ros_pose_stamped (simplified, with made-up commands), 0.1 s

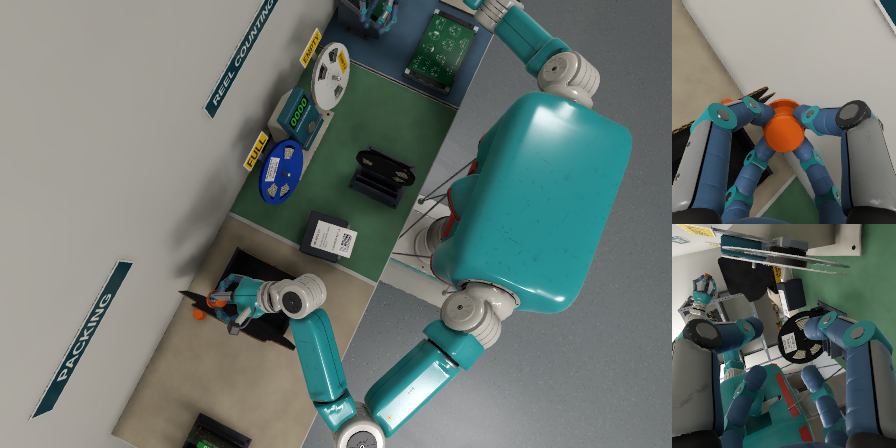R 507 -333 226, 3 95 -32, -83 -15 -53, 46, tips 0 -30 123, 29 0 123, 0 30 123, -30 0 123. L 519 456 357, 75 39 -53, 53 11 84, 19, tips 0 18 121, 18 0 121, 0 -14 120, -15 0 120. Base. Camera 310 336 1279, 6 -13 -99, -91 -41 0
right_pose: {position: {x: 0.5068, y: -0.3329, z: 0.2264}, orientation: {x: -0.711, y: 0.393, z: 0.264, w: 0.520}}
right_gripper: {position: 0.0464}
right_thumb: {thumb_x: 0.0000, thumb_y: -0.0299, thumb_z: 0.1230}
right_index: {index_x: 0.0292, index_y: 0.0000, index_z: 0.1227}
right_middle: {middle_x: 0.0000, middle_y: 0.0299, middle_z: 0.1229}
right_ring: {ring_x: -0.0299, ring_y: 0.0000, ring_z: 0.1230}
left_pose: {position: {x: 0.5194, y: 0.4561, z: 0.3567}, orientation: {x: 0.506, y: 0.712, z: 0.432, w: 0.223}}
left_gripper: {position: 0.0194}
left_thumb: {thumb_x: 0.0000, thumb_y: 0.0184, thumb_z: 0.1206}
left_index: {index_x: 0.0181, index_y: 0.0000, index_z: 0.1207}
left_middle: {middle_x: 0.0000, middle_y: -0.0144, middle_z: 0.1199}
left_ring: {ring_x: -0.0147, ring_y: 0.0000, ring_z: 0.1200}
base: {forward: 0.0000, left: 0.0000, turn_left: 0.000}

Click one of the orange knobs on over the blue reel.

right_pose: {position: {x: 0.5066, y: -0.3329, z: 0.2265}, orientation: {x: -0.711, y: 0.393, z: 0.265, w: 0.520}}
right_thumb: {thumb_x: 0.0000, thumb_y: -0.0299, thumb_z: 0.1227}
right_index: {index_x: 0.0298, index_y: 0.0000, index_z: 0.1227}
right_middle: {middle_x: 0.0000, middle_y: 0.0305, middle_z: 0.1231}
right_ring: {ring_x: -0.0301, ring_y: 0.0000, ring_z: 0.1230}
left_pose: {position: {x: 0.5206, y: 0.4049, z: 0.3457}, orientation: {x: 0.482, y: 0.708, z: 0.457, w: 0.241}}
left_gripper: {position: 0.0045}
left_thumb: {thumb_x: 0.0000, thumb_y: -0.0085, thumb_z: 0.1017}
left_index: {index_x: -0.0199, index_y: 0.0010, index_z: 0.0877}
left_middle: {middle_x: 0.0020, middle_y: 0.0186, middle_z: 0.0919}
left_ring: {ring_x: 0.0183, ring_y: 0.0020, ring_z: 0.0920}
